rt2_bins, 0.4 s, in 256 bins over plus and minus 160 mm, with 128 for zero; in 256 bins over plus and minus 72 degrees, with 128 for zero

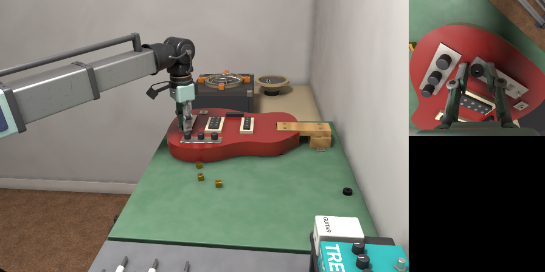R 662 -469 77, 0 0 -100, 79 61 0, 29. Base. Camera -322 -708 526, 88 16 -44, 16 -99 -5

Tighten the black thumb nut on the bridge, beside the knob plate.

0 128 128 128 128 128 128 255 128 128 128
